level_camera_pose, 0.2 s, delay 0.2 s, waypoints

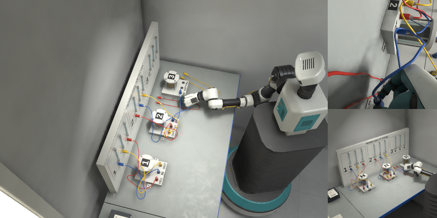R 97 1724 1156, -55 57 61, -74 0 -67, 1, tips 15 37 124, 16 60 125, 7 45 63, -10 42 56, -22 42 51. Base. Camera 1762, -1 85 53, 100 1 0
R524931539445557561426500433001t500500500i500500500m500500500r500500500l500500500 B500500500

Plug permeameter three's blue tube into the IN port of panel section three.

R526930539444557560426500432000t503527488i504473487 B500499500
